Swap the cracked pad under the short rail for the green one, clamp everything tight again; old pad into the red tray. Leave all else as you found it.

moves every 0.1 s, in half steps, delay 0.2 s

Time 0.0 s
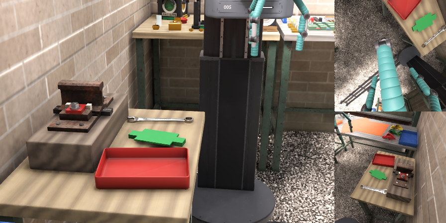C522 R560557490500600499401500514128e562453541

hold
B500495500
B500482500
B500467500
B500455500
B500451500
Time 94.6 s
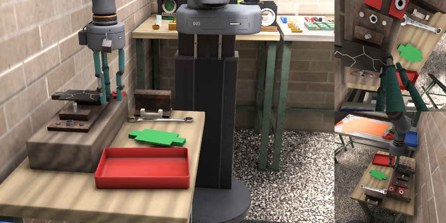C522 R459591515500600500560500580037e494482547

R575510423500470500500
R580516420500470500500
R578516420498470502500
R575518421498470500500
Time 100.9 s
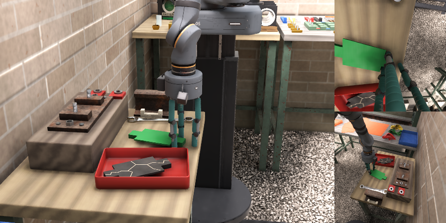C522 R509626508500600500578500563049e522500533

hold
R500500500
hold
hold
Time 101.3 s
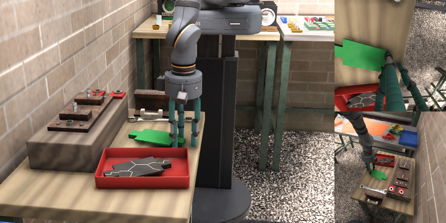C522 R509626508500600500578500563042e522500533

hold
hold
hold
R500488500
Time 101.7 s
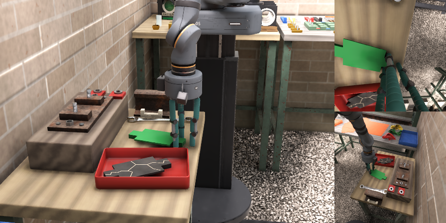C522 R509626508500600500578500563037e522500533

R500472500
R500456500
R500444500
R500430500
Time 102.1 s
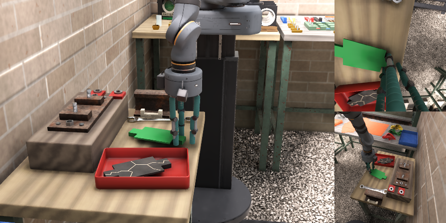C522 R509623508500600500578500563037e522498534

R498416500
R494410503
R481414504502498500500
R455428506502494500500
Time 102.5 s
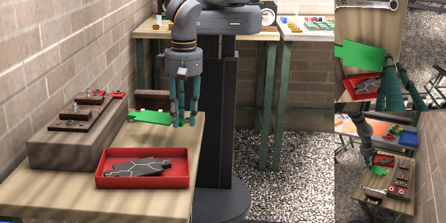C522 R509608508500600499578501563037e525486539

R426450510502490498500
R408474512500488498500
R401490513500488500500
R401494515500488500500
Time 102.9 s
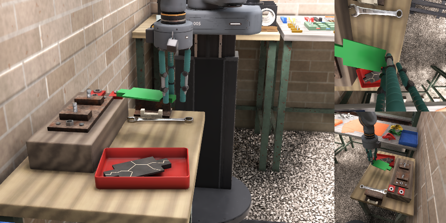C522 R500592510500600500575500566037e521477546

R401496515500488500500
R401496515500488502500
R403498513500488502500
R416510513500488502500
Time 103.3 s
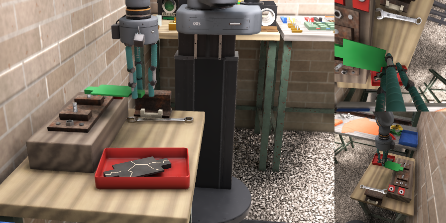C522 R478590513501600500568499573037e506478547

R430524511498492502500
R459532505498496502500
R488534500
R502522500
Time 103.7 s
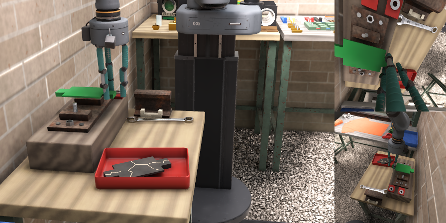C522 R459593516500600500562500578037e493482548

hold
hold
hold
R500500498
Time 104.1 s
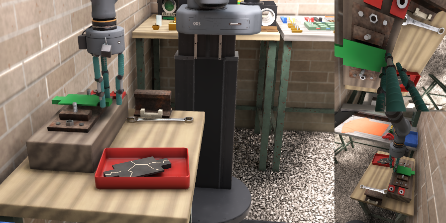C522 R458597516500600500562501579037e491485547

hold
hold
hold
R503502506506496499500
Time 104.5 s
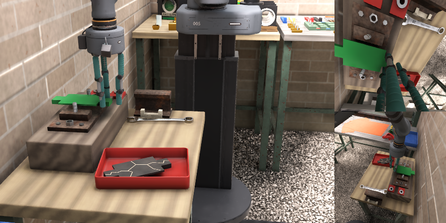C522 R458597516500600500562500579037e491485547

R506506513510492499500
R507510511510494499500
R505512505508498499500
R502510500
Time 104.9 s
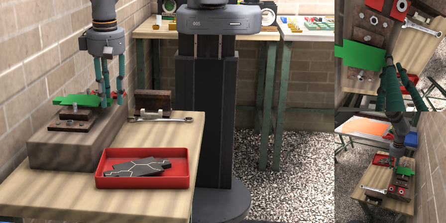C522 R459598517500600504559496581037e490486546

R498506500
R499504496
R499502494
R501504496497500504500
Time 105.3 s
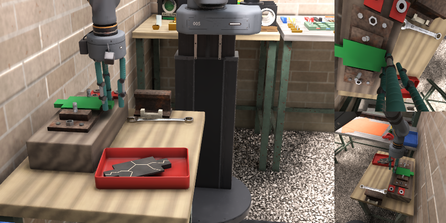C522 R459600517501600507559494581037e490488544

R500508498493500507500
R500512502491500509500
R502514502493500509500
R502512502
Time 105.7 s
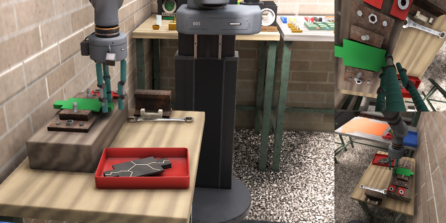C522 R459602517498600503559499581037e491488545

R500508502499500504500
R494506503
R490502503500500500500
R492502503501500496500
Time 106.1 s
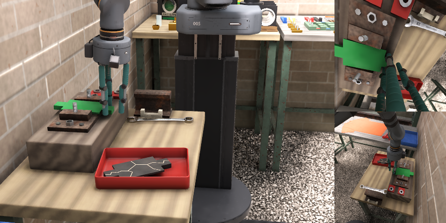C522 R459604517493600501558503581037e493488545

R496502501501500494500
R498502502499500494500
R500504502499500494500
R502502500499500496500
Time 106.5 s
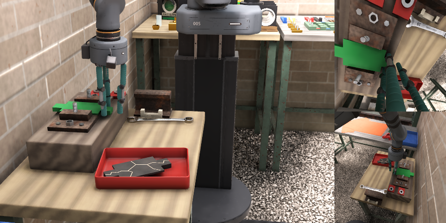C522 R458605517497600501558501581037e491489545

hold
hold
R500502502500500498512
hold
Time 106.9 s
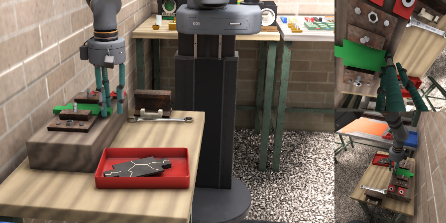C522 R458605517499600500558501581037e489489546

R500500500
hold
R500496498
R500478500
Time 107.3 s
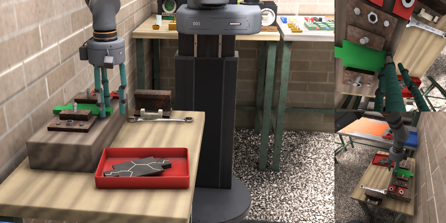C522 R458605517500600500558500581049e488490546

R500456502
R503442508502496500500
R510440517502486500526
R521462535500466500500
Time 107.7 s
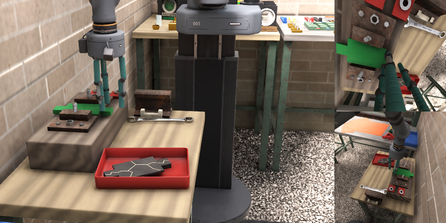C522 R458598517500600500558500582049e490486547

R532490559500448498500
R544508581500430498500
R550514594500416498500
R557516601502408498500e524472544
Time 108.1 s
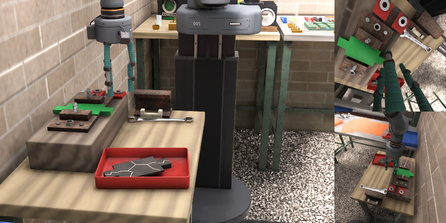C522 R463592527500600500531500595065e494477553

R559516603502408498500
R557516597502412498500
R549516587502420498500
R540514574502432498500e502492533
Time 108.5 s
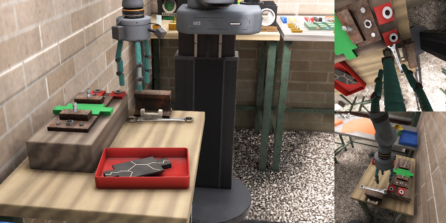C522 R475596549499600499464500593075e499470563

R534512559502448498500e508500529
R525516540502464498500e507510519
R513520522502478498500e501514508
R503514508e500512502
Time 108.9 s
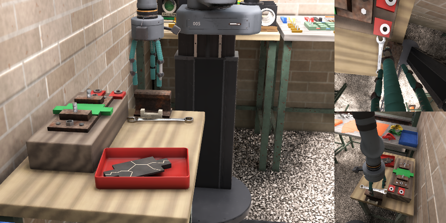C522 R484599565500600500425500567075e500468571

R502504502500498498500
hold
hold
hold
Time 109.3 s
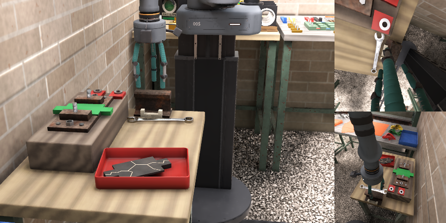C522 R485601566500600500421500561075e500470573

hold
hold
R500520500
R500538500
R500540500500502500500
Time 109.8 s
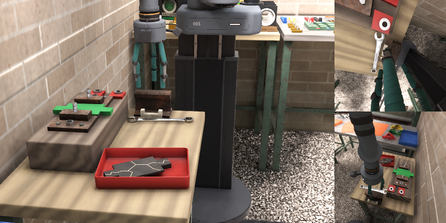C522 R485601566500600500421500561075e500470573

R498534500500502502500
R500528500
R502522500
R500512498
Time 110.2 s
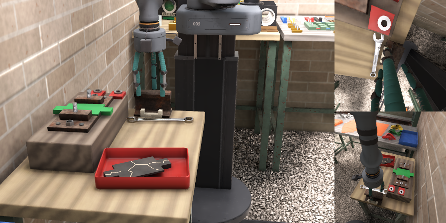C522 R485609566500600500422500562075e494477570

hold
hold
R500500500500500500460
R500500500500500500460
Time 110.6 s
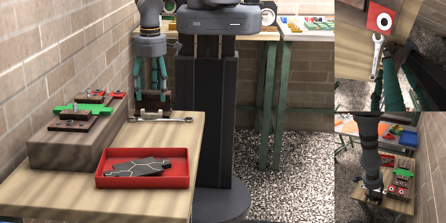C522 R485612566500600500422500562075e492480570

R500500500500500500460
R500500502500500500460
R500500502500500500465
R500500500
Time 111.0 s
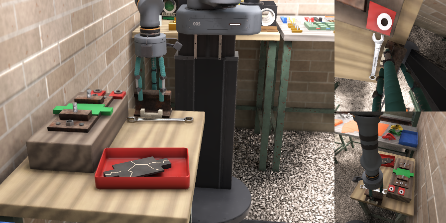C522 R485612566500600500422500562056e492480570

hold
hold
hold
hold
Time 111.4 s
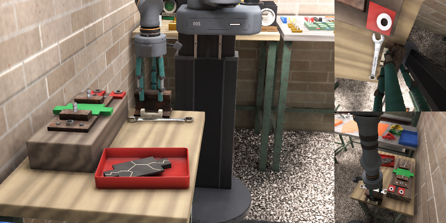C522 R485612566500600500422500562055e492480570

R500488500
R500478500
R500466500
R500460502
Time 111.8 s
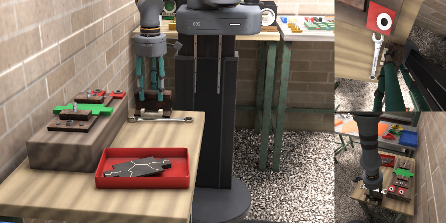C522 R485612566500600500422500562054e493480570

R500446502
R500444498
R500444500
R500432502502500500500e517440508
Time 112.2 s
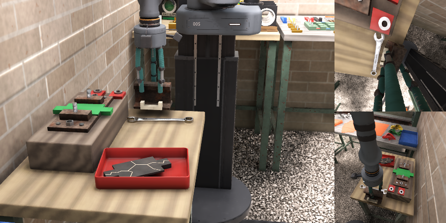C522 R485603566500600500422500562054e497474572

R500414502e534438517
R492408499e572452532
R489410492e581474529
R477422475e553486511
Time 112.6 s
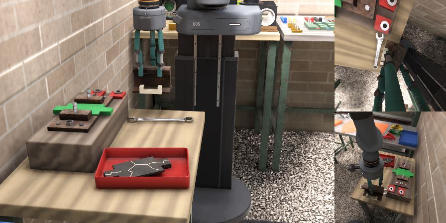C522 R484589566501600501422500562054e503462574

R458438456e517498494
R439462441e483510479
R432482436e460522468
R434488435
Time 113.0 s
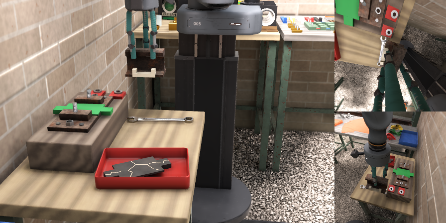C522 R478575559501600501422500562054e514458577

R436488435
R434488435
R432490434
R432488434
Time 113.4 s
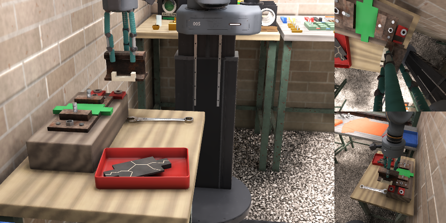C522 R464574544501600501422500562054e504463569

R434488435
R434486435
R436488435
R438494439
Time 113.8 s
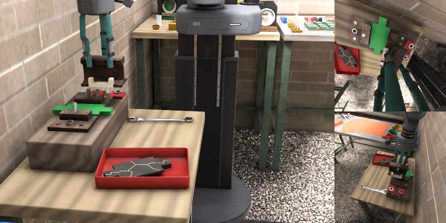C522 R450574530501600501422500562054e492470561

R448502449
R470512470
R489518490
R502506502
